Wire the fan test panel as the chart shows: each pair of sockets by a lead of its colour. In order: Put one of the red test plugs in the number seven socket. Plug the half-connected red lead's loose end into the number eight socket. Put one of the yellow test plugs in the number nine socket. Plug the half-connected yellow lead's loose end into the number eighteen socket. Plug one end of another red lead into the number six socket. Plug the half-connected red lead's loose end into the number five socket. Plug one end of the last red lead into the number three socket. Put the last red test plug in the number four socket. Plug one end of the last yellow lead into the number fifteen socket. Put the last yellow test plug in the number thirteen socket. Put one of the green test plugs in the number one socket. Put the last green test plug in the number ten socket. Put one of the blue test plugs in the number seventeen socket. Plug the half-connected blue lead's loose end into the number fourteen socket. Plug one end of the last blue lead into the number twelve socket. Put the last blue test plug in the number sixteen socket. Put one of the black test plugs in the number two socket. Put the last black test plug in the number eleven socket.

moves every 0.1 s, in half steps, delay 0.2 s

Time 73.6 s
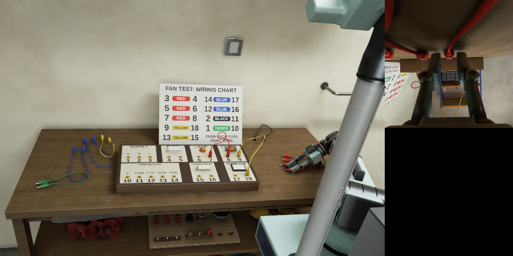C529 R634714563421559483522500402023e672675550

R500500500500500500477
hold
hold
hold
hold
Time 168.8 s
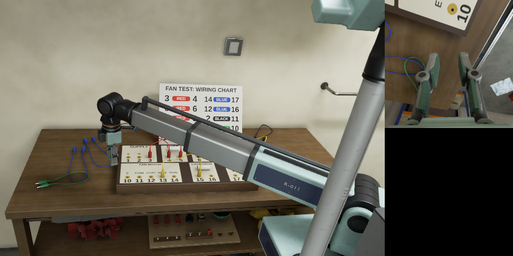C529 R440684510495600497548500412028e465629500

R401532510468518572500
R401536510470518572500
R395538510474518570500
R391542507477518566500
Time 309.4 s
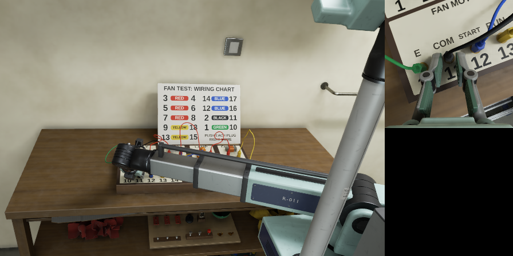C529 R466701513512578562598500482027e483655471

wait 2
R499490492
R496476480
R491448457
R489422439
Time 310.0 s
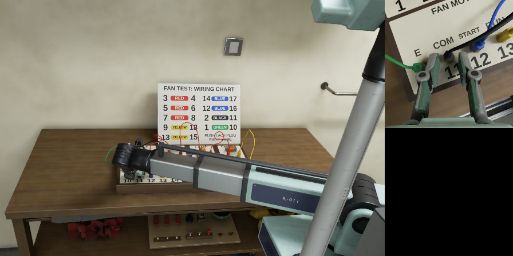C529 R466701513511578562598500482028e483655471

R486398425
R486382419
R486370425
R487364435
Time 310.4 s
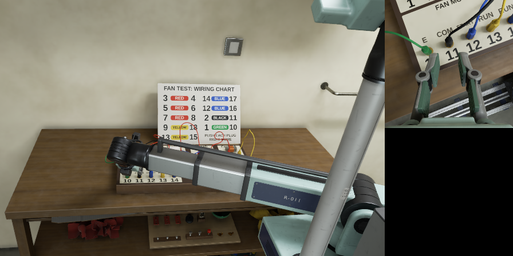C529 R464688503511578562598500482028e482646464

R490364449
R493372463
R496398476
R499426486
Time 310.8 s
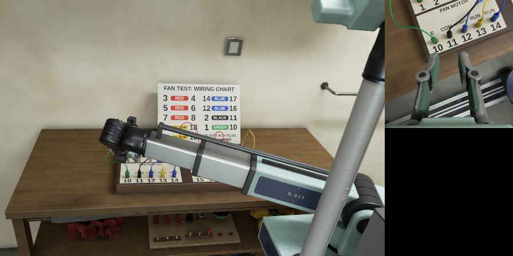C529 R462666493511578562598500482028e480627454

R498460494
hold
hold
hold
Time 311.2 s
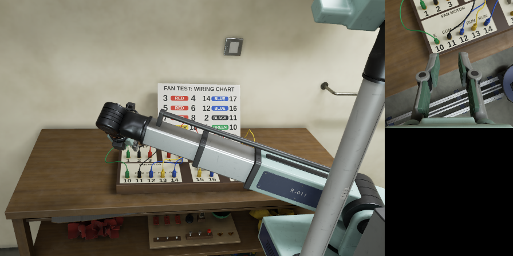C529 R462654490511578562598500482028e480615451

hold
hold
hold
hold
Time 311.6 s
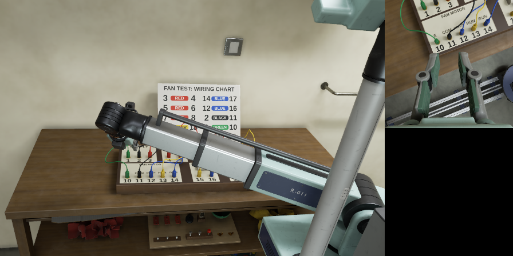C529 R462654490512578562598500482028e479614451

hold
hold
hold
hold
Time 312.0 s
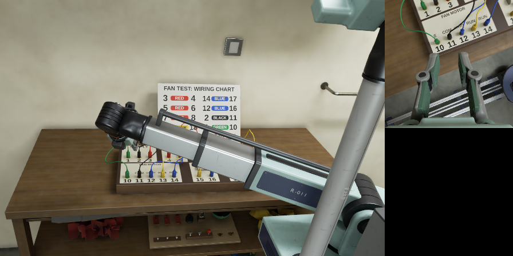C529 R462654490512578562598500482028e479614451

done
